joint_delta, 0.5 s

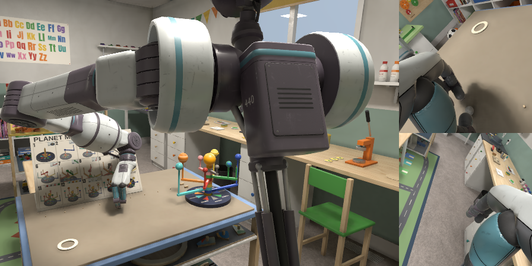R joints 98 54 -62 82 -117 70 -155, 884 -410 351, 1 0 -100, 100 0 1, 119, tips 21 -14 152, 30 130 154, 6 130 155. L joints 98 49 -105 97 101 -95 -142, 541 293 28, -1 0 -100, 98 -18 -1, 13, tips 24 -34 133, 26 -82 135, 8 -54 93. Torso joints 485. Camera -546 316 536, 94 -29 -20, -29 -96 3

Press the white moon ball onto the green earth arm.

R501499500498500500499500t500500500i500500500m500500500 L489490489481491518490499t500500500i499501500m501500500
